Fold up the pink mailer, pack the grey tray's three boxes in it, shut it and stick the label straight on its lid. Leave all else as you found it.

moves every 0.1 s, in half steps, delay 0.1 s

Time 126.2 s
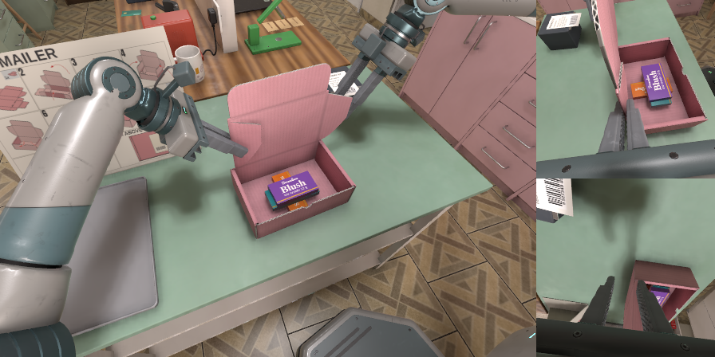C555 R544607372454587480541500409051e659548370 L490608342562574525537500407005e439580243

R484498455500500500507
R474498456
R466498457
R460498460e461488504
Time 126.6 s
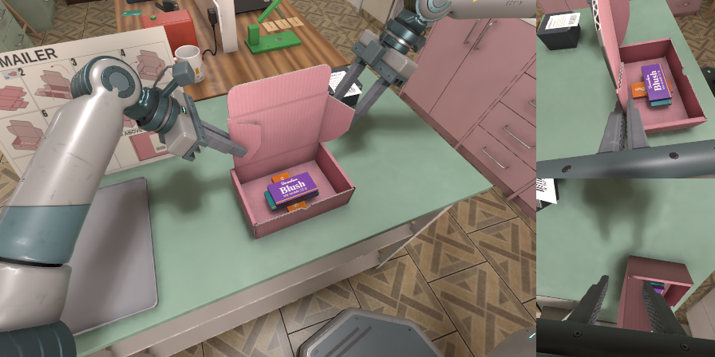C555 R542607365455587480541500409058e657546370 L489608342562575525538500407005e439580243

R456498463e452486504
R455498465e455486503
R456498467499500502485
R455498478
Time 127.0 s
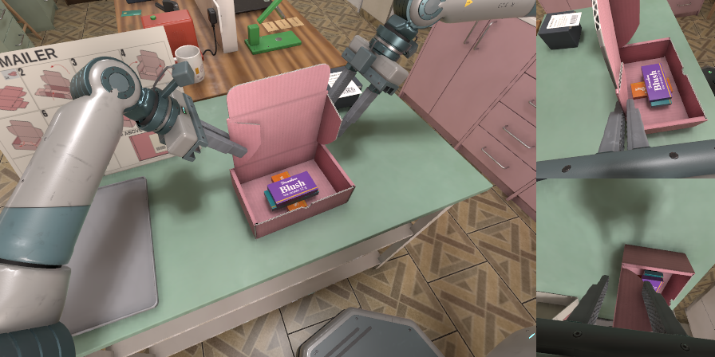C555 R535607360455587480541500409058e650544371 L489608342562575525538500408006e439580243

R456498492499500502460
R464498503500502500460
R472498501500500500492
R478498499499500502495
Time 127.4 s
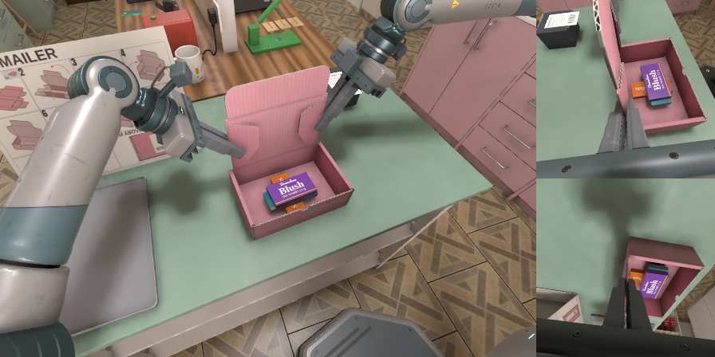C555 R529607359455587480541500409006e645544371 L488608341561575525538499407005e439580243

hold
hold
R491498495 L514500503501498498500
R491498495501502503500
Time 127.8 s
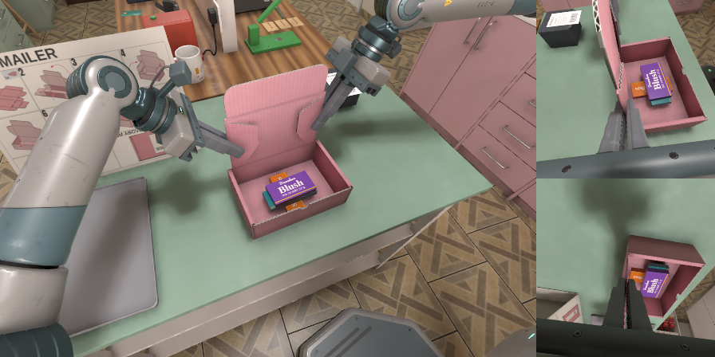C555 R528607359456587479542499409005e644544371 L488608341561575525538500408005e439580243

hold
hold
hold
L519498494
L522498485501498498512
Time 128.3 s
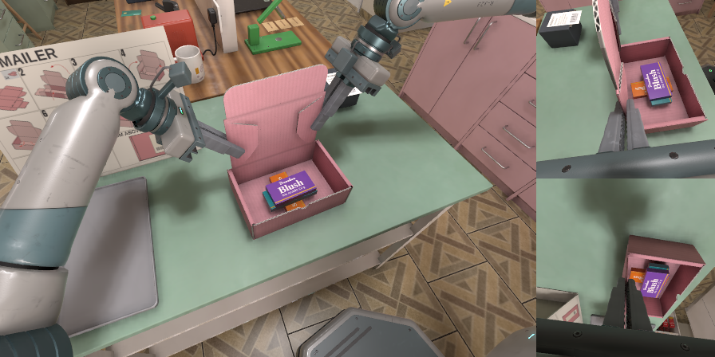C555 R528607359456587479542499409005e643544371 L488608341561575526539500408005e439580242

L528498474501496498500
L528500470501496498532e490500476
L523498467e490498476
L516498470498498499525e492498477
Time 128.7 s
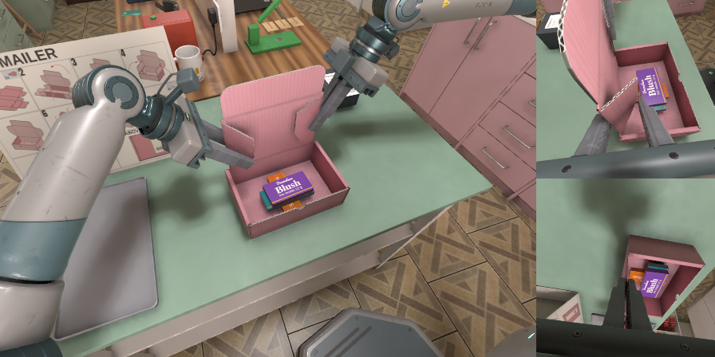C555 R527607359455587479542500409004e643544371 L492608338561575527541501409044e437580238

L512498477
hold
hold
L502498496500500500512
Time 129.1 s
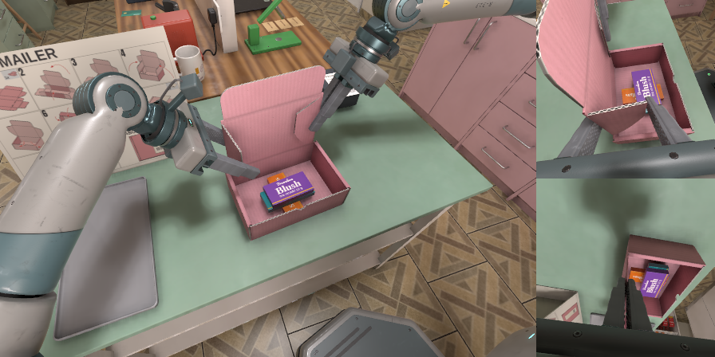C555 R527607359455587479542500409004e643544371 L493608335561575527541500409069e436580236

R502498501
L499496497
L488488493
L477476488
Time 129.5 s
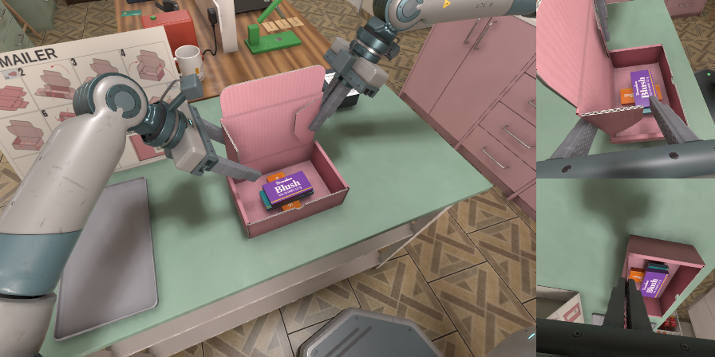C555 R527607359455587480541500409004e643544371 L493608335561575527541500409081e436580236

R501500498 L467468485
R501504498 L465464481
L462464482
L463462480
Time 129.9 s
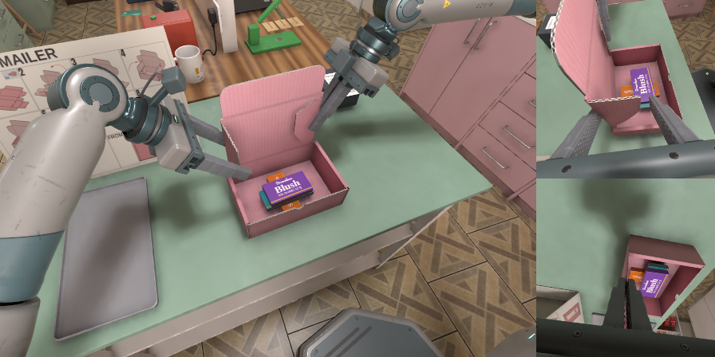C555 R527607359454587480541500409004e643544371 L486602332561575527541500409081e435578233

L462462482
L461462484
L460458490498500504500
L460454503496500507494
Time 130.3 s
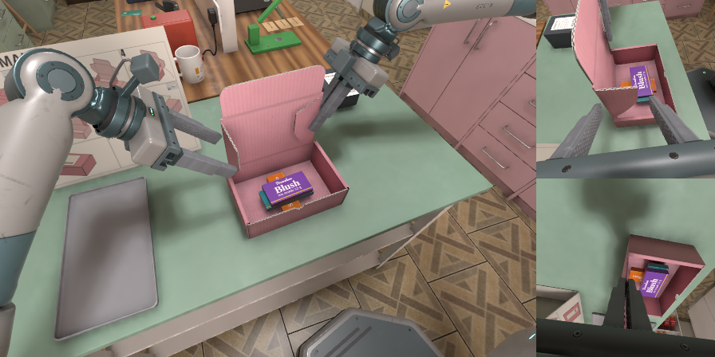C555 R527607359454587480541500409004e643544371 L481597330561575527541500409081e435575231

R503504499 L461448534492500519500
L468444564487500527475e539416596
L481440585485500535500
L497438594484500539473
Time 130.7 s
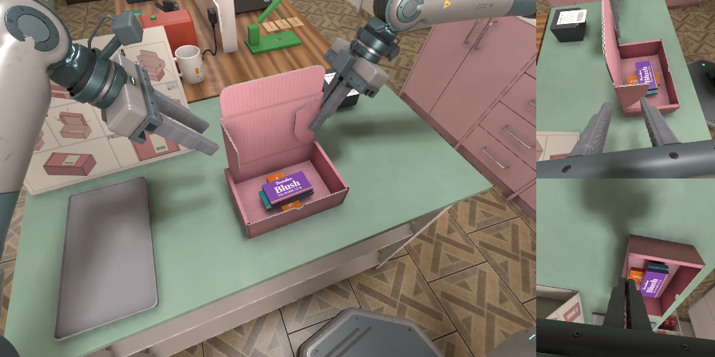C555 R527607359454586480541500409004e643544371 L475589337552583523541499409051e439564243

L538440586486500534500
L577444576490500527486
L612450565493498517500
L628458558495498513492e575448584
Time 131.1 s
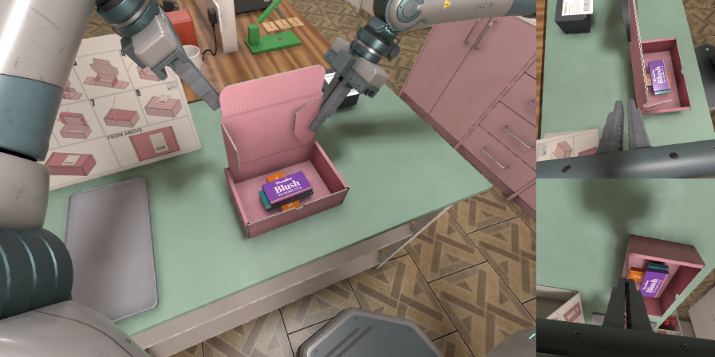C555 R527607359454586480541500409004e643544371 L483580351538591516541499409008e451551261

L635466553
L636472544499500506500
L625476525
L608480502
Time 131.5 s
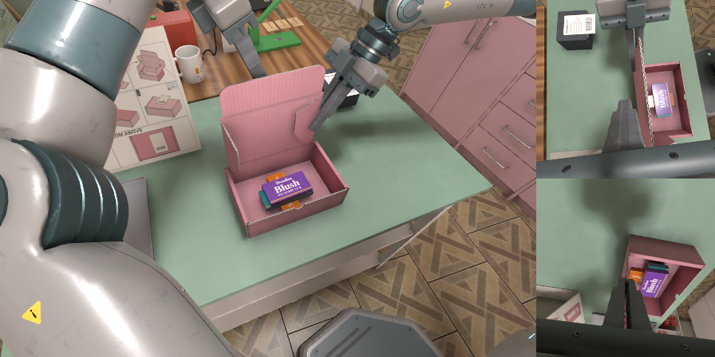C555 R527607359454586480541500409004e643544371 L505575358534593515541499409000e462545272

L582486470502500501500
L557494445504498502500e478496474
L540508431512494504500e454502450
L533522427519492508500
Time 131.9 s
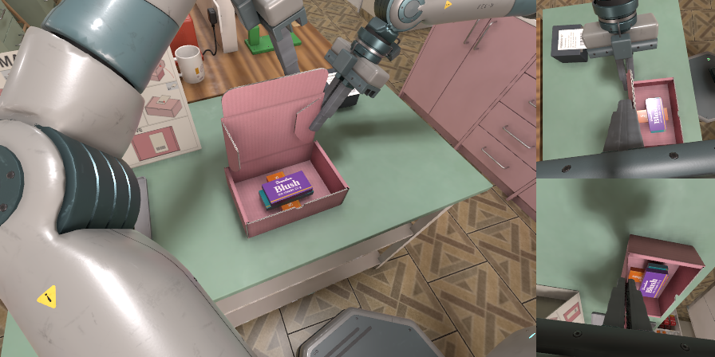C555 R528607359454586480542501409005e644544371 L516574353532593518542503409000e460544270

L530542432525490509500
L527556442525490509500
L522564455517494507500
L518560467
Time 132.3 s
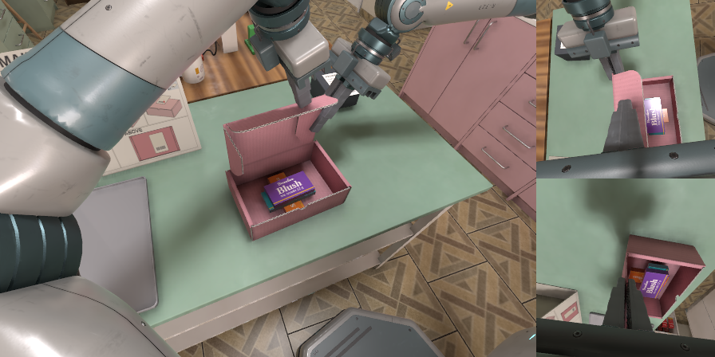C555 R528607358454587480543502410005e643544371 L520581344525591534547519414000e451547260

R505502496 L511546479500500500500
R509502487496504500513
R515500476
R520500468496502498538
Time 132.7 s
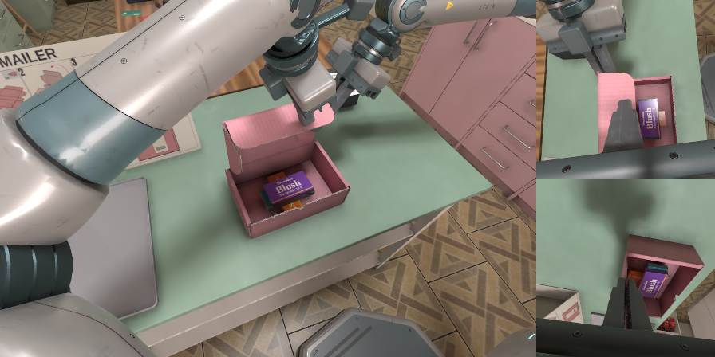C555 R528607358454587480541501409005e644544371 L521586341525591534547519414000e450550259

R519498465
R518498467498500499540
R511498476500500500540
R507496488500500500527
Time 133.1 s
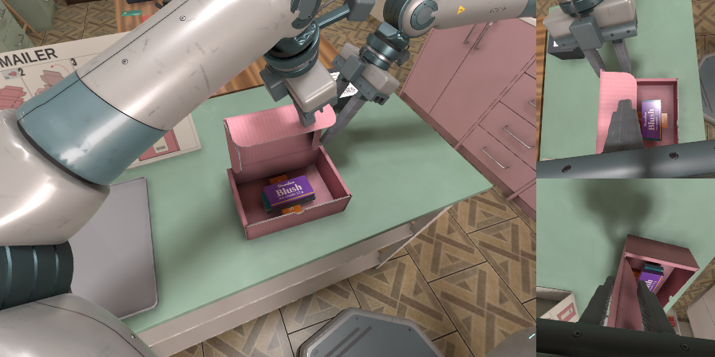C555 R531607353454587480540500409065e647543371 L521586341525591534547519414000e450550259

hold
hold
hold
R499500497500500500512
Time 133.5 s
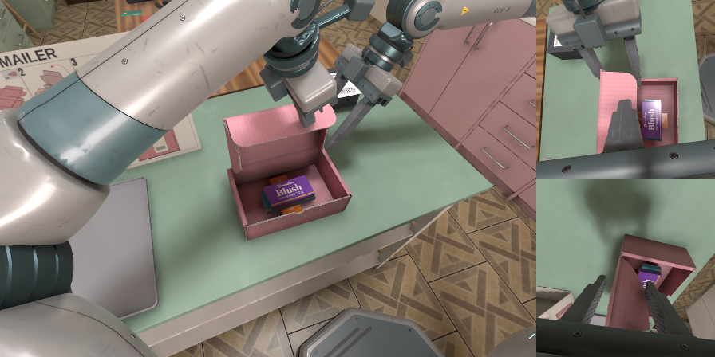C555 R531607353454587480541500409068e647543371 L521586341525591534547519414000e450550259

hold
R503500499
R516498504e512502499
R530496512e529502497
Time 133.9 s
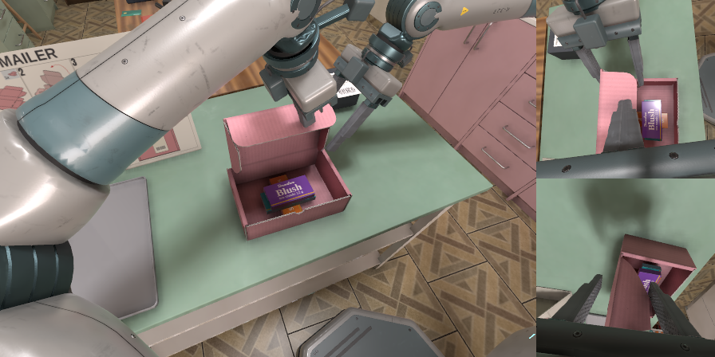C555 R532607353454587480541500409080e647543371 L521586341525591534547519414000e450550259

R542494516e540504497
R547492518e546506495
R550492520
R549492522
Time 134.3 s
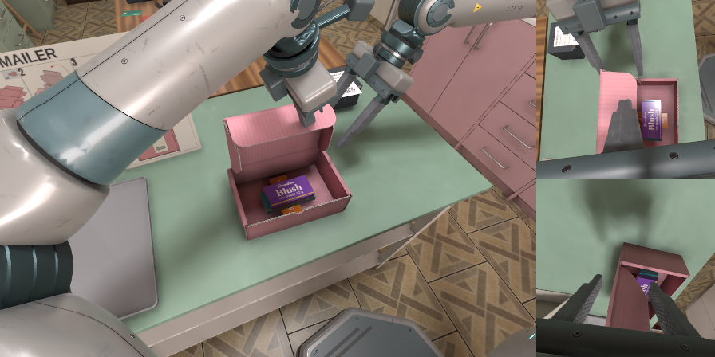C555 R539607356454587480541500409080e655543370 L521586341525591534547519414000e450550259

R542492532
R529490543501500498490
R505490557502500496500 L498502499
R484490567501500494475
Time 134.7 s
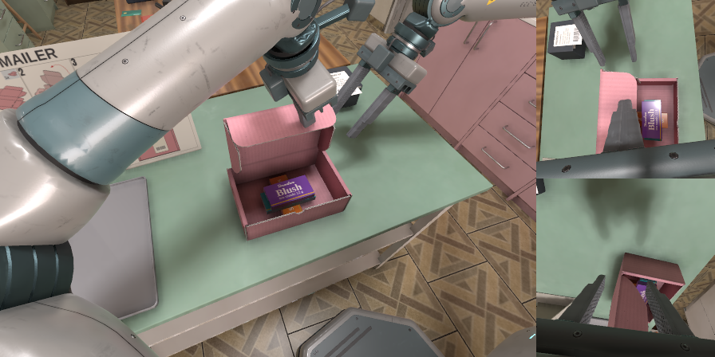C555 R544605362455587480541500409070e660545369 L521586341525591534547519414000e450550259

R463490569502500492500
R449492561505500491472e422488510
R424498527505500491500e400480508
R405504487506500489492e383474503
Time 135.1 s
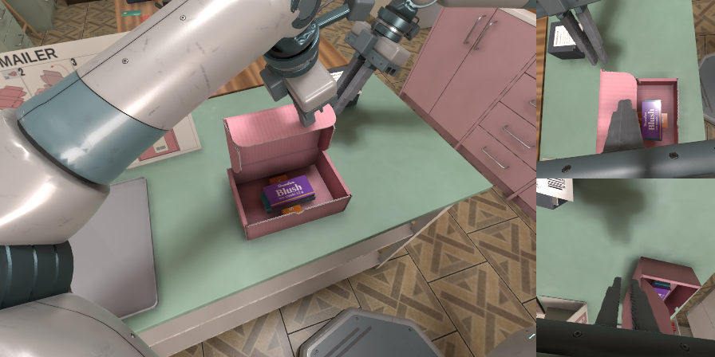C555 R537604372459589481541499409017e649544371 L521586341525591534547519414000e450550259

R388510451506500489500e368472497
R385512435507500490494
R399512439507500492500
R420508450506500494500
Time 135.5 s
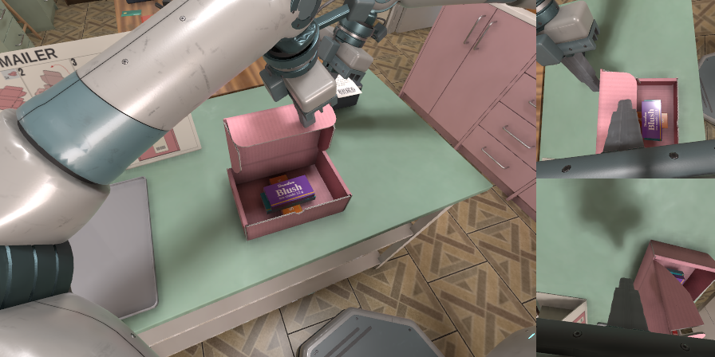C555 R519606364464592483541499409000e629539370 L521586341525591534547519414000e450550259

R451506469
hold
hold
hold
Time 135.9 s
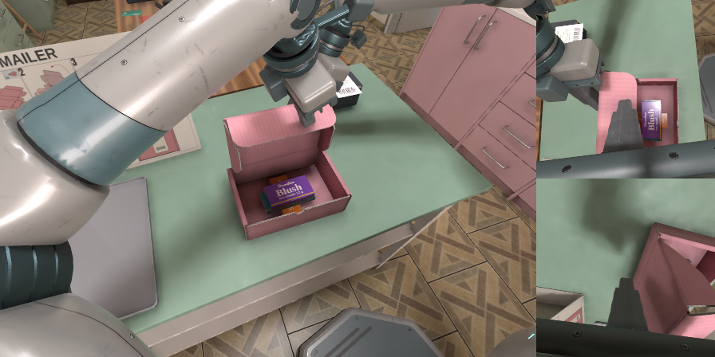C555 R513607361466593485541500409000e621538369 L521586341525591534547519414000e450550259

hold
R515498481500512500500 L498498499500510500500
R526500464500520500500 L500496496500518500500
R531500455500520500500 L502498488500520500500
R525500459 L507504479
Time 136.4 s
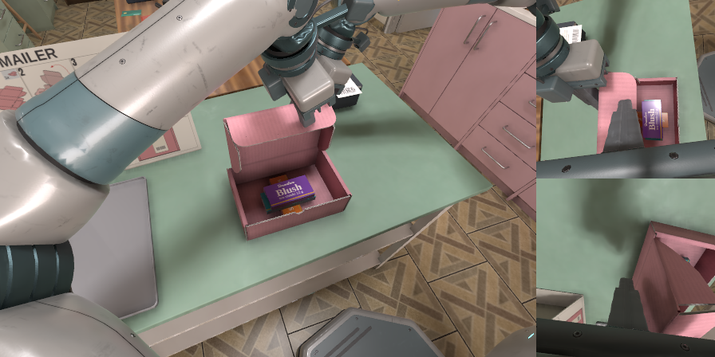C555 R515608358465593487535500406000e625536368 L521586341527591532542519411000e450551259

R515500467 L509512471
R510500473 L510518465
R509502475 L515524456e485510481
R508504477 L517532448e485510478
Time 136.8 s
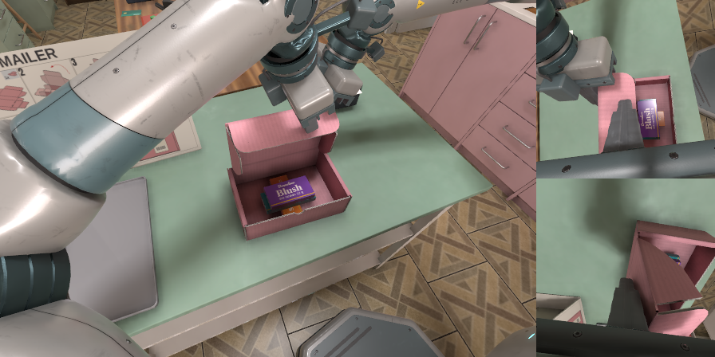C555 R518608353464593488532500405000e626534368 L523587336528591531539519410000e448552256

R509506475 L519540444
R509508475 L517546448
R509510475e496494498 L516550454
R508510477 L515550460
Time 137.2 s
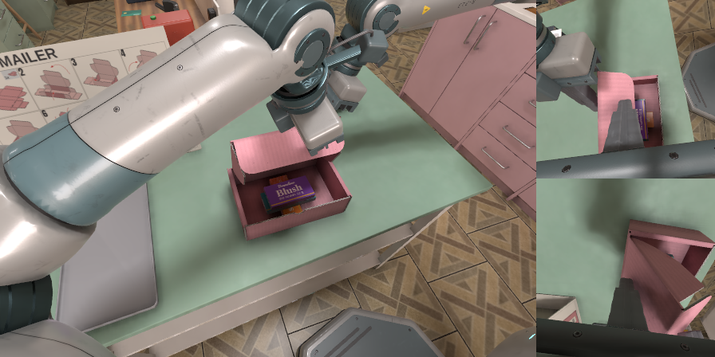C555 R519609349464593488532500405000e627534368 L526593328528591532539520410000e445554252

R508512477 L512552465
R507512479 L512554470
R507514479 L510556473
R508514481 L508556477
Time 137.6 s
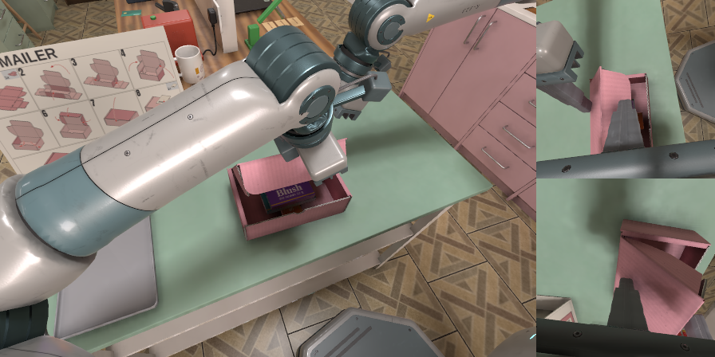C555 R520610346464593488532500405000e627533368 L528601322528591531539519410000e443558250

R508514481 L508554481
R507514483 L506554485
R506516485 L504550488
R505516487 L504546493
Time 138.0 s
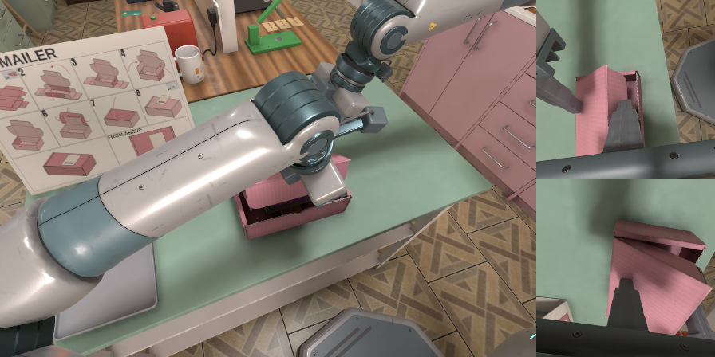C555 R521613344464593488532500405000e627533368 L529610319528591531539519410000e442564249

R504518488 L503542495
R503516490 L503538495
R504514493 L502532496
R503510495 L501526498
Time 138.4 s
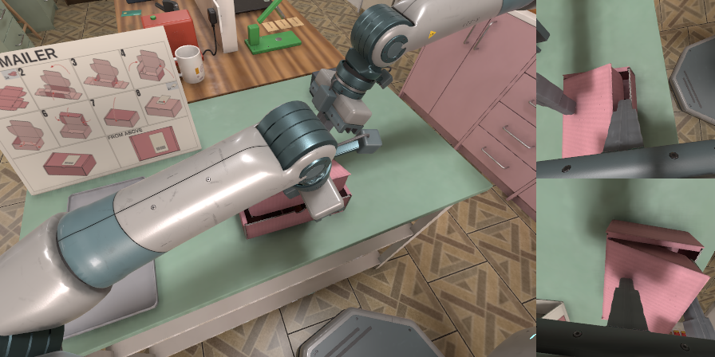C555 R521615342464593488532500405000e627534368 L529617317528591531539519410000e442568249

L500516500
R502504496
hold
hold
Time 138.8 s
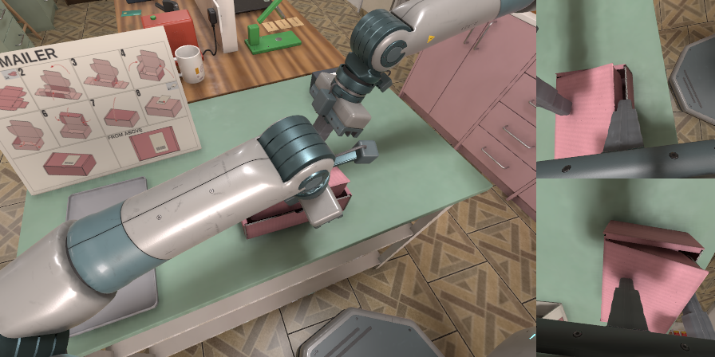C555 R521616342464593488532500405000e627534368 L530619317528591531538519410000e441569249

hold
R500506500
R500510500500502500500 L498496499
R499516502 L498490483498500499500
R499520502 L490480463494502499500
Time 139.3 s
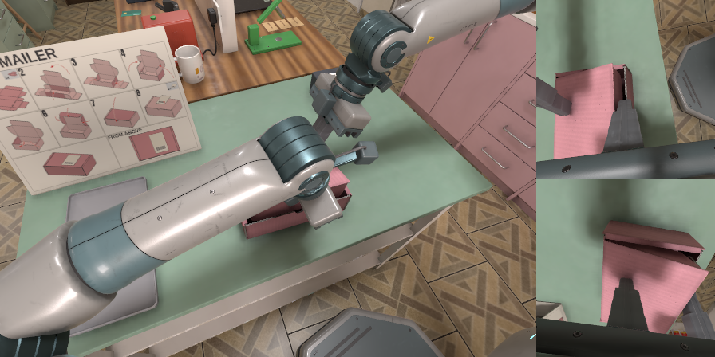C555 R521616342464593488531500405000e627535368 L530620316528591531538518409000e441569248

R501524503 L466464445484506496500
R499522502 L440452434477512492500
R501518503 L434448437473512490500e474472431
R501518503 L442454448475512491500e479480446
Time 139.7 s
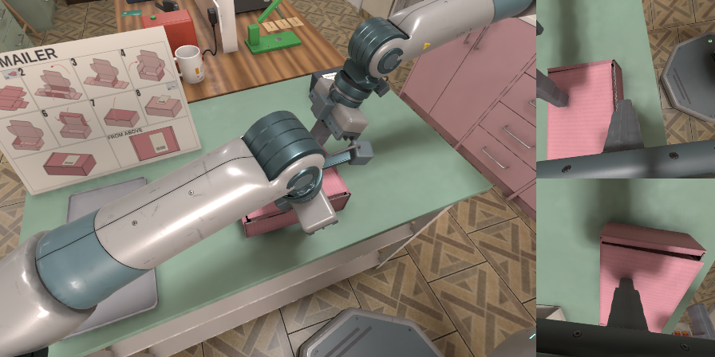C555 R521620342464592488531500405000e626536369 L524614308532592522535510407000e437566239

R501514503 L463470467
hold
L494494494
hold
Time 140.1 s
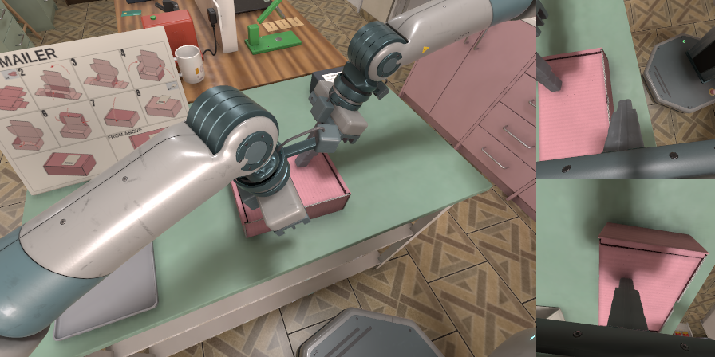C555 R521620342464592488531500405000e626537369 L518609303535593512532500405000e436564235

hold
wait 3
L499502502
hold
hold
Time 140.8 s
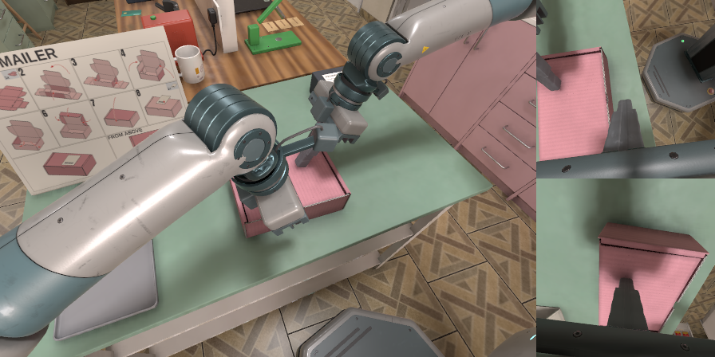C555 R521620342464592488531500405000e626537369 L518610303535593512532500405000e436564236

hold
hold
R493488501 L491482513
R489468503503500499500 L480464528
R498442521512502499500e499460486 L464440549501500503500
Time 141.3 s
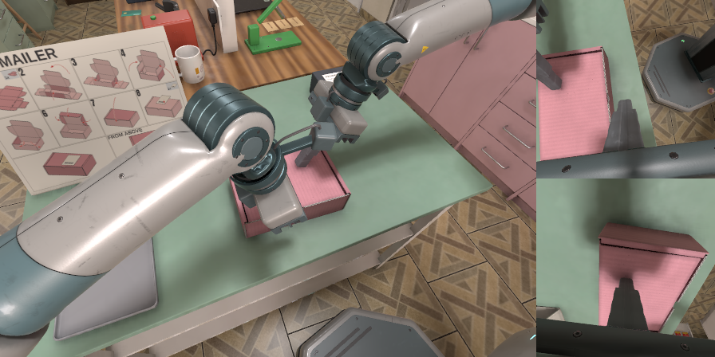C555 R521619343464593488531500405000e625536369 L516608305535593512532500405000e436564236

R517428544523504499500e520440479 L456422560502500505500
R545430568535506498500e538434475 L450412568503500506500
R564440584542508498510e552438476 L449412570
R573450596547508498509e558446477 L453424561502500505500
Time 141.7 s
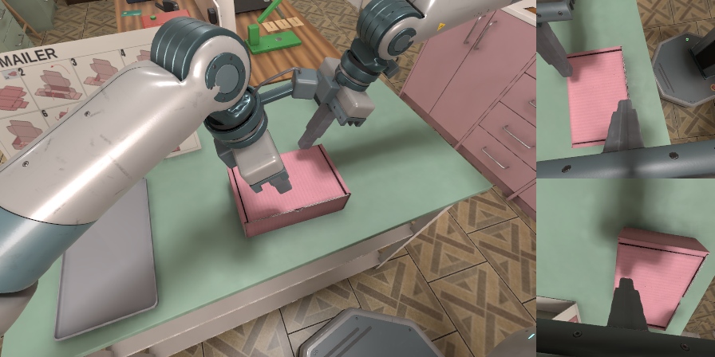C555 R525609352465593504529515405010e631527365 L508595315533593513531502405000e439557241

R574454599549510497500e555452478 L462438550
R576456600549510497504e555458478 L478460529
R574454599549510497508e553464478
R574454599549510497500e551472482
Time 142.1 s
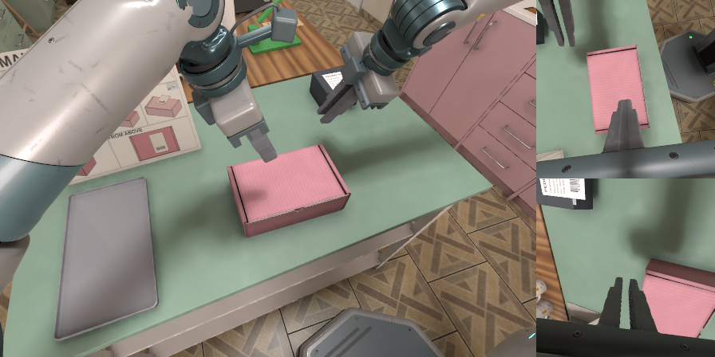C555 R537602368467589530524539411016e641519361 L503587322532594512531502405000e441552244

R575454597549510497505e549480485 L500498500502498501500
R575456597549510497500e546486486
R577456598551510498504e548498492
R574456599551510498500e550524504
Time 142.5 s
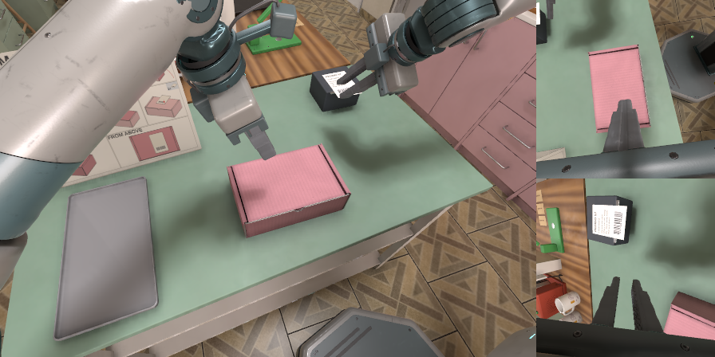C555 R550594386470576558520564426025e650516359 L503587322531594513532503405000e441552244

R575456597549510497509e551534511
R568460589545510497500e546542516
R558464577538508498500e541548517
R540476549526506498500e524542515
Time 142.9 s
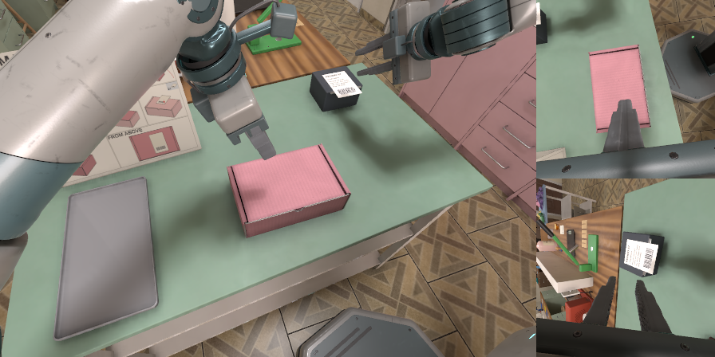C555 R560589399474562574518578441034e658522361 L503587322531594513532503405000e441552244

hold
hold
hold
hold
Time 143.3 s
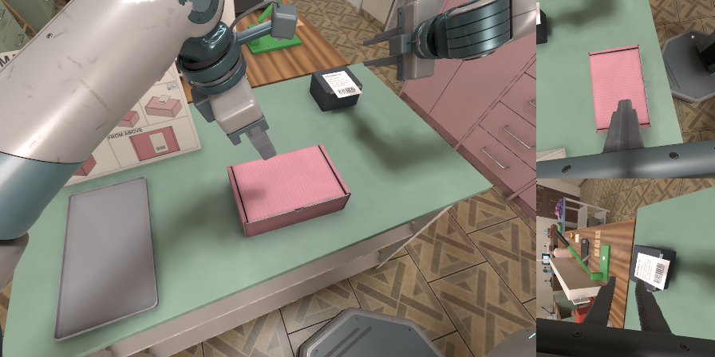C555 R563587402475557578517582445034e660525362 L503587322531594513532503405000e441552244

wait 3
L502498496
hold
hold
R501502498 L500502496
R501514498e496518503 L499512497e500516500
R501530498e496534503 L499530497e501534503
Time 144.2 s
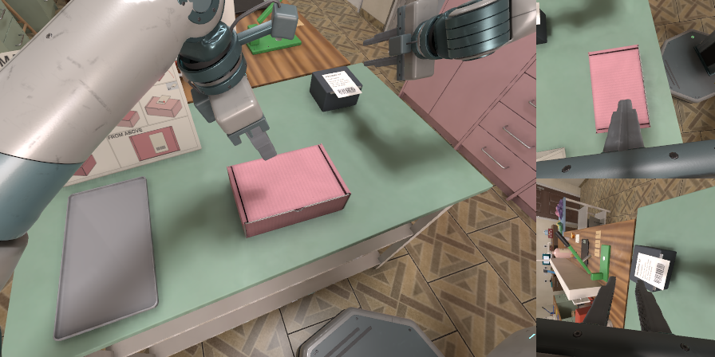C555 R563587402475557578517582445034e660526362 L503588322531594513532503405000e441553244

R501550498e496552503 L501550498e501550503
R501564498e495562504 L501564498e499564502
R501564498e495564504 L501564498e499564502
R499560497e495562504 L501560498e499562502
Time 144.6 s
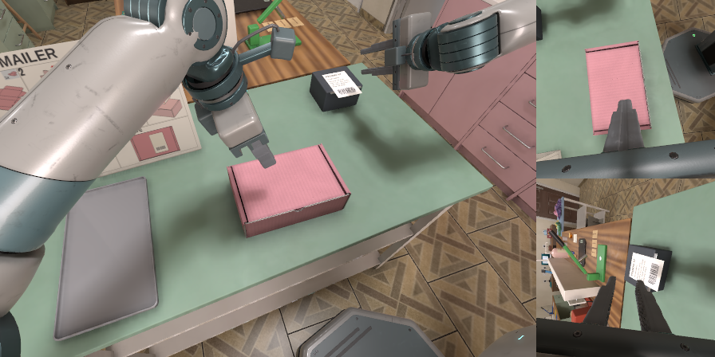C555 R563596402475558578517582445034e660535362 L503596322531594513532503405000e441561244

R499552497e496558503 L501552498e501556503
R499550497e497556501 L501552498e501556503
R501552498e497556501 L501554498e501558503
R501552498e497556501 L501554498e501558503
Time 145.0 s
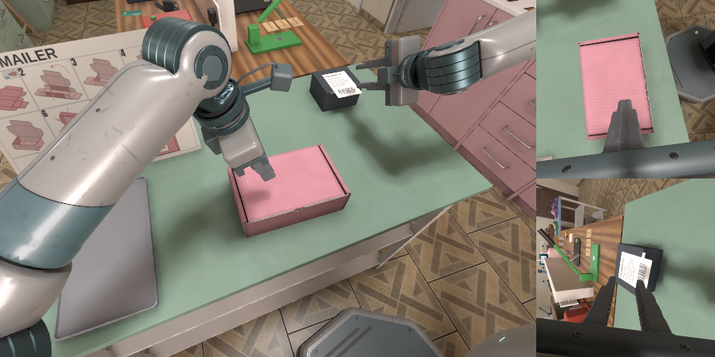C555 R562605402475557578517582445034e660544362 L503605322531594513532503405000e441570244

R501546498e498552499 L501544498e503552504
R501530498e499538497 L501528498e503538504
R501512498
hold
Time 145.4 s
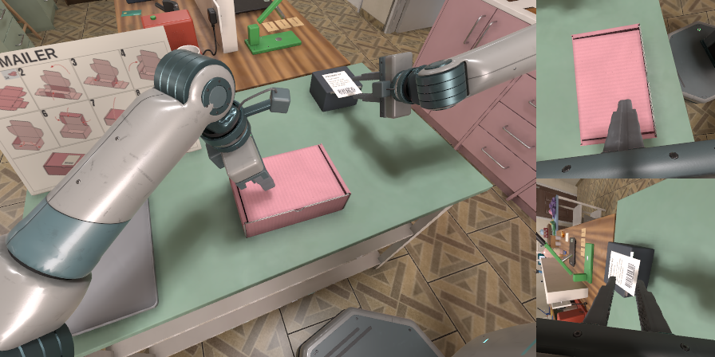C555 R563612402475558578517582445034e660550362 L503612322531594513532503405000e441577244

hold
hold
hold
R499508497 L488490514
R498516499 L475478530
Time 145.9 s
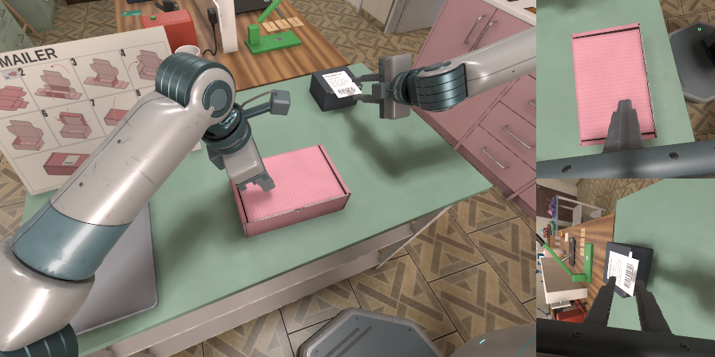C555 R563612402475557578517582445034e660550362 L503612322531594513532503405000e441577244

L466468543
R500510500 L465468545
L476478532
L487486516502500501500
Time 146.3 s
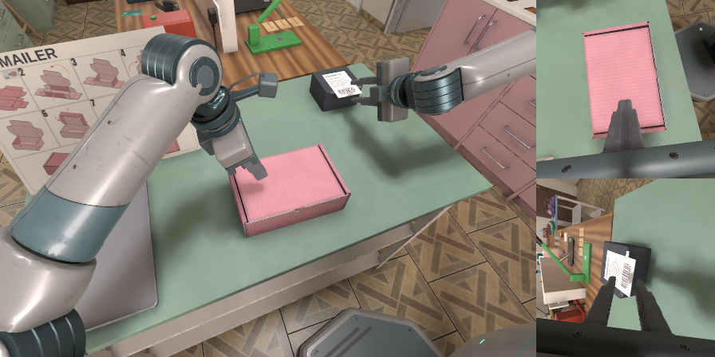C555 R562614403475557578517582445034e660551362 L498608328532594513532502405000e444575248

hold
hold
hold
hold
